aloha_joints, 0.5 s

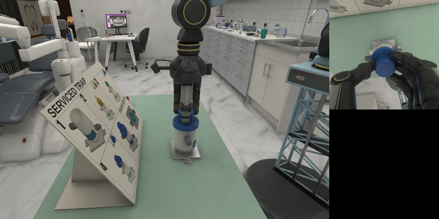R joints -13 36 -22 97 17 50 106, 749 -34 967, 0 0 -100, -53 -85 0, 43, tips 0 -32 176, 30 25 177, 0 35 178, -30 25 177. Torso joints 493. Camera 1037 428 1245, -38 -81 -45, -90 43 -1
[-0.233, 0.636, -0.389, 1.697, 0.296, 0.871, 1.850, 0.28, 0.000, -0.032, 0.176, 0.030, 0.025, 0.177, 0.000, 0.035, 0.178, -0.030, 0.025, 0.177, 0.493]

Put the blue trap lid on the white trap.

[-0.365, 0.682, -0.584, 1.696, 0.452, 0.905, 2.529, 0.19, 0.000, -0.022, 0.174, 0.030, 0.025, 0.177, 0.000, 0.023, 0.175, -0.030, 0.025, 0.177, 0.493]
